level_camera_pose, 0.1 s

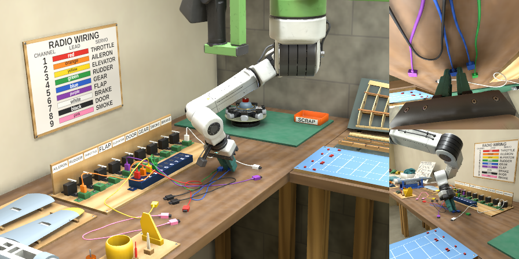R 92 728 1844, 32 82 47, -83 0 55, 17. Base. Camera 756, -1 31 95, 100 3 0
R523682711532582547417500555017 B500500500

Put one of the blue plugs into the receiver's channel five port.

R522674710530584545417500555000
